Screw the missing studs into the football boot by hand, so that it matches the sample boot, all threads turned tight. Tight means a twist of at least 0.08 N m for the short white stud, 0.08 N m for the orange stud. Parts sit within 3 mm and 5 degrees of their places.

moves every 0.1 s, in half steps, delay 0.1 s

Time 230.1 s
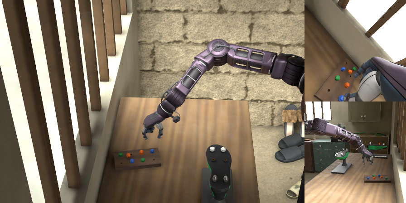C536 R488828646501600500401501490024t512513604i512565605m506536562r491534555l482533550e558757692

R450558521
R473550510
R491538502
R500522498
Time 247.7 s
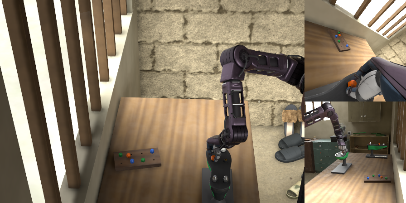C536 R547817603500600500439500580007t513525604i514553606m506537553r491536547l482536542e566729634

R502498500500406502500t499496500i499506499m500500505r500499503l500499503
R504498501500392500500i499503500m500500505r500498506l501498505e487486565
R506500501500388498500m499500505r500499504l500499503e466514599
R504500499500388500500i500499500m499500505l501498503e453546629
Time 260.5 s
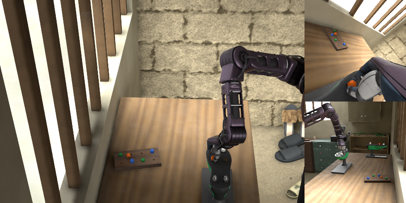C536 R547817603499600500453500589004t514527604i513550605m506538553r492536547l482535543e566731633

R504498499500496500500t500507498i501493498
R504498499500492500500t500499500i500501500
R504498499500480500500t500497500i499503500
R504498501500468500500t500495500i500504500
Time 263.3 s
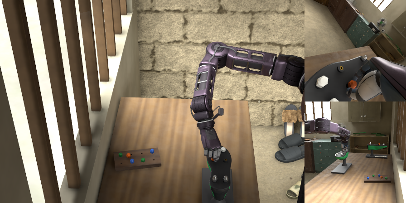C536 R547817603500600500541500409007t513525604i513553606m505536563r492534555l482532550e555758684

R502500499500474500500t500503501i499500500
Rt500504500
Rt500506498i501492498
Rt501516494i503480493m500500498r500500498l500501499
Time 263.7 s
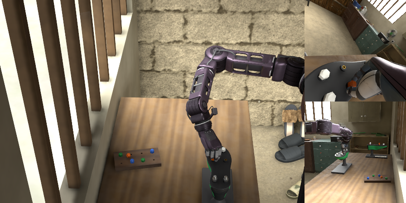C536 R547817603501600500551499414005t513527605i513553606m505536563r492534555l482532550e554759682

R502500499500514500500t503525488i506471486m500500497l500500498
R502498500500538500500t503527487i506470484r500500497
R502498500500558500500t503528487i506471485m500500497l501500498
R502498500502570500500r500500498l501501498
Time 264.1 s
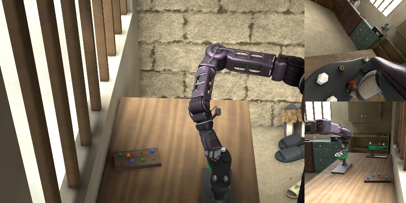C536 R547817603501600500529500404002t512528604i513550605m505537560r492534552l482533548e556757686

R502498500502576500500m500500497r500500498e511458521
R504500501500576500500r500500498l500500498e508474516
R504500501500574500500e504504511
R501500502500580500500t506527487m500500497r499500498l500500498
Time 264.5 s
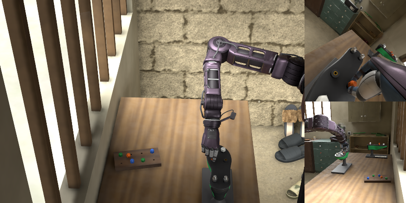C536 R547817603501600500475500403002t510528604i513550606m506537557r492534550l483533545e557753689

R501498502500590502500
R502498500500600502500
R502498500500602502500m500501498r500501498l500501499e483502443
R502498500502602500500e484472412
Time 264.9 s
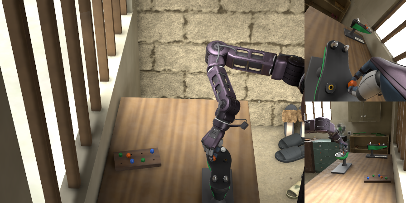C536 R547817603501600499419500441002t512529604i513551606m506537554r491534549l482534544e555755682

R504498499502604500500e491436391
R504500499502602500500e507410374
R504498501502602500500e524406370
R503498503502596500500e534424383
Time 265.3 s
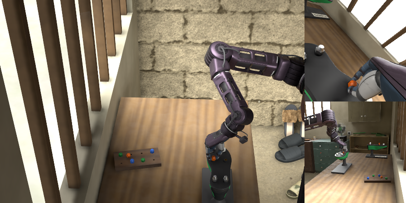C536 R547817602500600499401500511003t510529604i514550606m506538553r492535548l482534543e556739657

R503498503502580500500e531452411
R503498503502564500500t509527487r500501499l500501499e526472434
R505498503500560500500e521484447
R505498503500558498500t513528487e519488453
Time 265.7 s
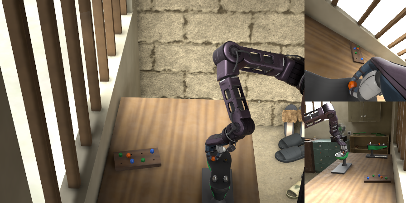C536 R546817602499600499416499554002t506528603i515549605m506538553r492535547l482535543e560733644

R508498502500558498500e518492457
R508498502500548498500t516529487i504474486e517496465
R508498502500528498500
Rt518529487
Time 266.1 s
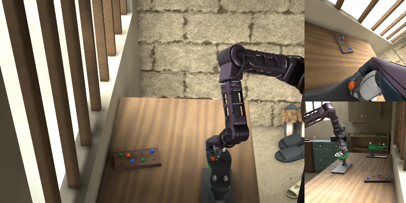C536 R546817602499600500442500582002t504528603i515548605m506538553r492536547l482535542e565730635

hold
Rt520529486
R510498500500498498500t513519494i501484493
R510496500500494498500t502503499i500497499e505492497
R510496502500488498500t500498500i500502500e510484494
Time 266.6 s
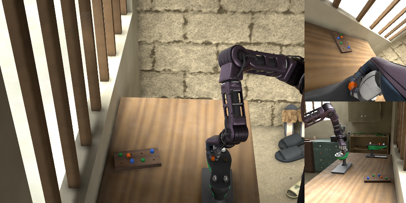C536 R546817602499600500442500581002t504527603i514548605m506538553r492536547l482535542e565730635

R510494502500482498500t501497500i501504500e511482496
R508486502500480498500t502493500i500508500m500500501r500499501l500499501e509482504
R504476501t505484501i499518499m500499505r500498503l501498502
R489468504500494498500t506487501i498517499m500500505r500499505l500499503
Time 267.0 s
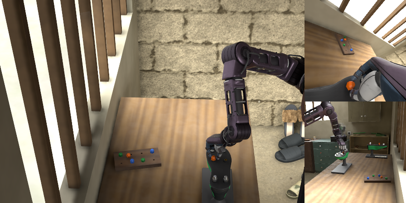C536 R547815603499600500433499575008t504524603i515553606m506538553r492535547l482535543e567726635

R469462511503494497500t506492501i498510500m500500505l500499503
R445464522508486494500t504498500i499502500m500500505r500500502l500499505
R420474533518472486500r500501503
R403486539525460481500
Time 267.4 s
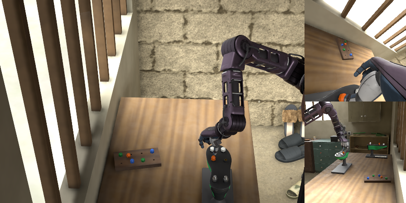C536 R538807607503600504427500568028t511512604i513568605m506537560r492534552l482533548e565724643

R398494540529454480500t501500500
R398496540531452483500m500500501r500500502l500500501
R398498540532452485500
R400500540533452489500r500499501
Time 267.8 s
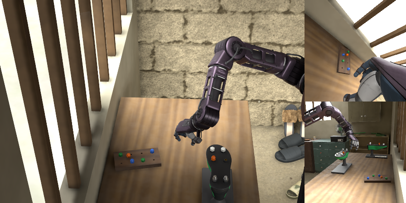C536 R516806616513595528409500540027t512512604i513567605m506537562r492535555l482533550e560731647

R400500540537452492500e478552507
R400502540536452496500e478554505
R400502540537452499500e481558510
R402502541536450502500e480562516
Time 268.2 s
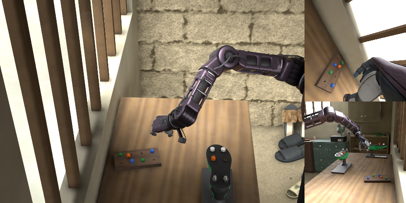C536 R494806626504584555400500507027t512512604i513567605m506537562r492534555l482533550e556743648

R404504541536452504500e484564517
R408506540533456508500e484568515
R425514532523468507500e490564506
R445524524513482505500e496564493
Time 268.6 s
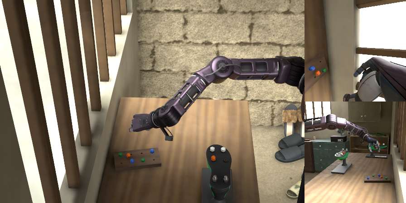C536 R473806635482568572403500475027t512512604i513567605m506537562r492534555l482533550e553756651

R471530512e500552492
R491526502501496502500e503534497
R500514498
hold
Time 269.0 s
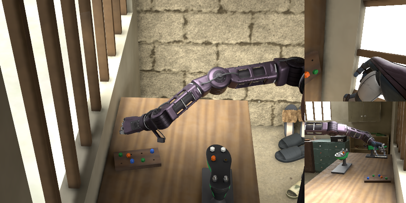C536 R467812638477564573405500470027t512512604i513567605m506537562r492534555l482533550e553764649

hold
hold
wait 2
R505496497
hold
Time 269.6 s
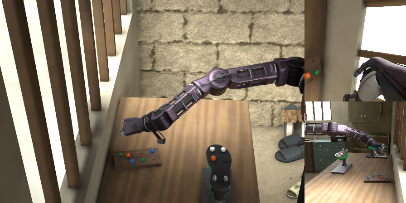C536 R467812638477564573405500470027t512512604i513567605m506537562r492534555l482533550e553764649

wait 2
R502500500
R502510500e502512500
R504524499e501526502
R502536499e500540502
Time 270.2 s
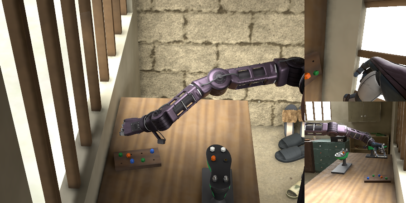C536 R467814637477564573405500470027t512512604i513567605m506537562r492534555l482533550e553766649

R502546500e500548500
R502556499e500556498
R504552499e500552498
R504542499e500544500
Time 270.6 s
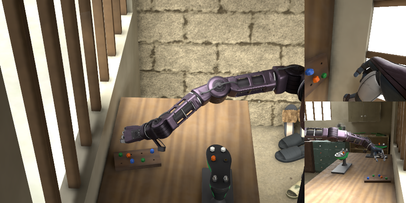C536 R467823637477564573405500470027t512512604i513567605m506537562r492534555l482533550e553775649

R502538500e500542502
R502540500e500544500
R502542500e500546500
R502542499e500546502
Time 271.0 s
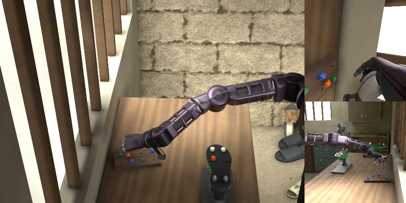C536 R467834637477564573405500470027t512512604i513567605m506537562r492534555l482533550e553787649

R504542499e500546502
R504540501e500542502
R502528500e501532502
R502512499e500518500
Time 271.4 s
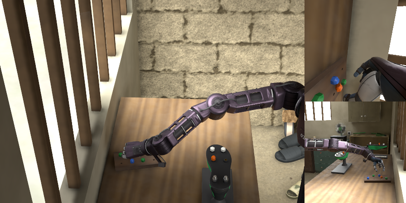C536 R467843638477564573405500470027t512512604i513567605m506537562r492534555l482533550e553795649

Re501506504
hold
hold
hold
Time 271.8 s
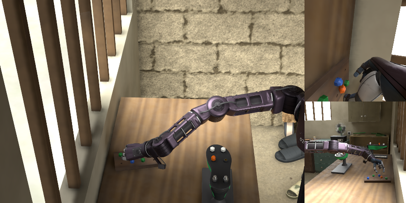C536 R467844637477564573405500470027t512512604i513567605m506537562r492534555l482533550e553796649

R497512512t500502500i499498500
R494524525t500505500i499490500
R493528531i500495500
R494524527t500504500i500495500
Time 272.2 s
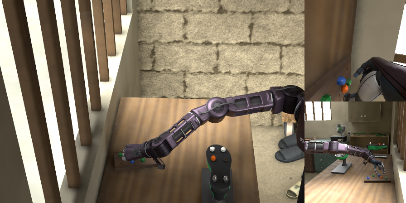C536 R466847640477564573405500470024t513514604i512565605m506537562r492534555l482533550e553798650

R495516519t500504500i500497500
R497510512
R501504506t500504500
Rt500506499i501493499m500500499
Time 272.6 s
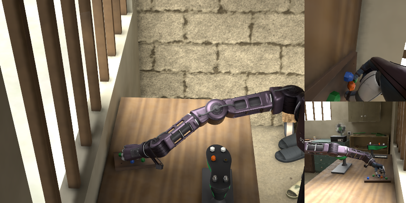C536 R464851645477564573405500470016t513519604i512559605m506537562r492534555l482533550e553801651

Rt500502500i500499500m499500500
Rt500508499i501491498m500500499l501500499
Rt500502501i500497501m500500501l501500500
Rt500503500i500497500
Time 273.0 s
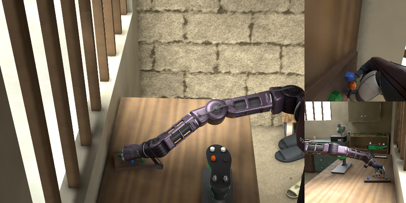C536 R464851645477564573405500470010t513523604i513555605m505537562r492534555l482533550e553801651

Rt500501500i500500499
Rt501504498i501497498m500500497r500500498l500501499
Rt500503499l500500498
Rt500505499i500495500r500500497
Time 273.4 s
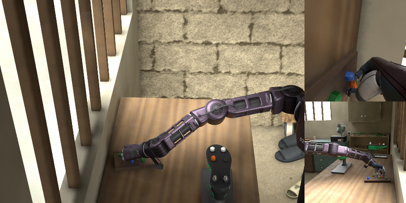C536 R464851645477564573405500470007t513525604i513553604m505537562r492534555l482533550e553801651

Rm500500497l500500498
Rr500500498l500500498
Rt500505499i501495498m500500497r500500498
Ri501494498l500501498
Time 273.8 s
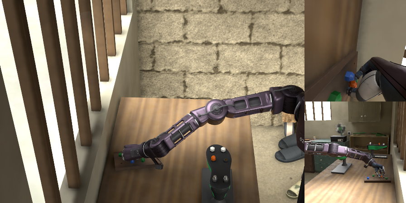C536 R464851645477564573405500470006t513526604i513552605m506537558r492534552l482533547e553801651

R502492500t500506499r500501498
R502484500m500500499
R502472500
R504468499
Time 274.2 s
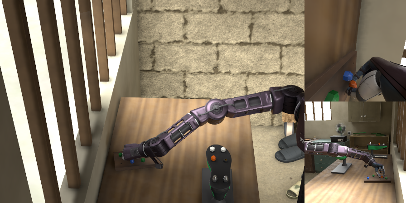C536 R464849645477564573405500470005t513526604i513551605m506537556r492535550l482534545e553799652

R504478499
hold
hold
hold
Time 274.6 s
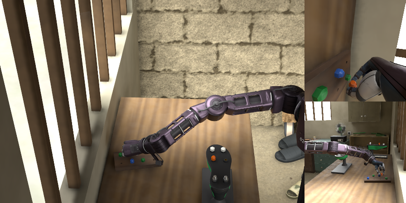C536 R464846645477564573405500470005t513526604i513551605m506537556r492535549l482534545e553798653

R502494500
R504488501496500499500
R504484501482506496500
R505480503469510491500
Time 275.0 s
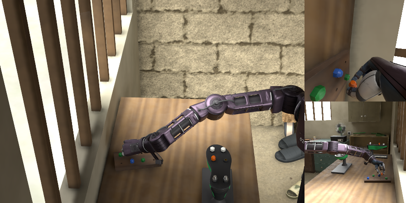C536 R464845645478567571405500470005t513526604i513551605m506537556r492535549l482534545e552797654

R511478507458514488500
R516478512449516488500
R517482514447518490500
R519488515447518490500
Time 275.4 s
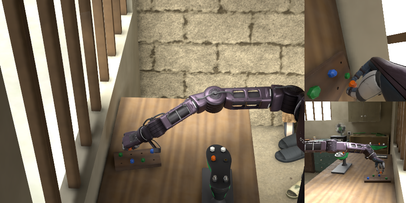C536 R467841646492590544402500482005t513526604i513551605m506537556r492535549l482534545e552792664

R522492513445518491500
R523494514446516493500
R523496516446516495500
R523500516445518497500
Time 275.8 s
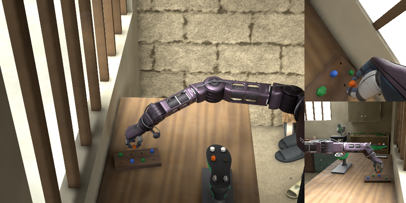C536 R472841648500600505400501495005t513526604i513551605m506537556r492535549l482534545e554792680

R523502514445518499500
R523506514446518502500
R522510513446518502500
R520516513444516503500
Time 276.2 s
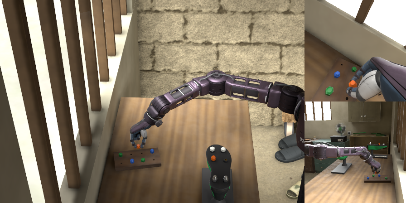C536 R476842650498594465400501508005t513526604i513551605m506537556r492535549l482534545e559796696

R516520510445516506500
R512522509449516507500
R507518504468510505500
R504516501487504503500
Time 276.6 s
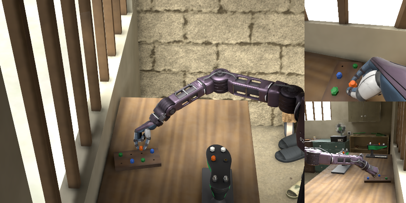C536 R478846651490577437402502518005t513526604i513551605m506537556r492535549l482534545e564800705

R503510497
R502506499
hold
hold
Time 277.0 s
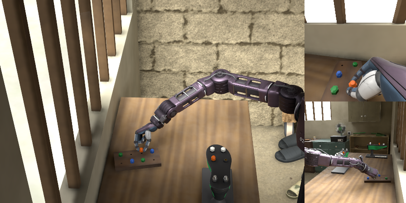C536 R478848651489576436402501519005t513526604i513551605m506537556r492535549l482534545e564801705

hold
R504504501
R503508503
R503508503t501506498i501496499
R504506501
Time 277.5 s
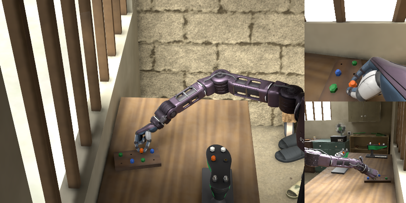C536 R478849651489576436402501519005t513526604i513551605m506537556r492535549l482534545e565801705

R502506500
R502506500
R502504499
hold
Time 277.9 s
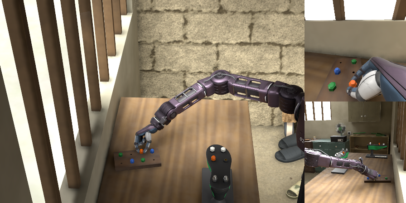C536 R478851652489576436402501518005t513526604i514552605m506537556r492535549l482534545e565802705

R502500499
R502500499
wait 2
R504500499
R504502499
hold
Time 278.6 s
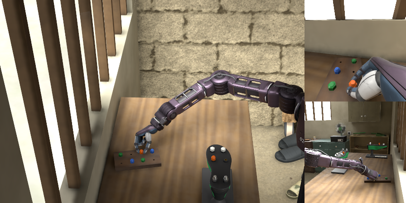C536 R478851652489576436402501518005t513526604i514552605m506537556r492535549l482534545e565802705

hold
Rt500504499i500496499
Rt500501500i500499500
Rt500499500i500501500
